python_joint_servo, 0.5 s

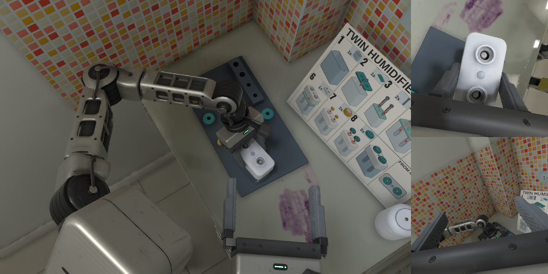R joints 80 12 -33 122 -118 71 41, 363 80 545, 40 91 -10, 89 -41 -17, 110. L joints 47 68 -51 107 -86 71 -41, 431 255 123, 15 -45 -88, -95 -31 0, 59. Torso joints 471. Base. Camera 258 -7 1108, 8 34 -94, 93 -36 -5
right.servo_j([1.389, 0.210, -0.577, 2.124, -2.065, 1.246, 0.708])
right.gripper.move(0.110)
left.servo_j([0.816, 1.187, -0.883, 1.873, -1.506, 1.236, -0.715])
left.gripper.move(0.059)
torso.move(0.471)
base.move(0.000, 0.000, 0.000)

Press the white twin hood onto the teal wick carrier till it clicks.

right.servo_j([1.388, 0.211, -0.577, 2.125, -2.065, 1.246, 0.708])
left.servo_j([0.826, 1.154, -0.883, 1.810, -1.461, 1.292, -0.878])
left.gripper.move(0.049)
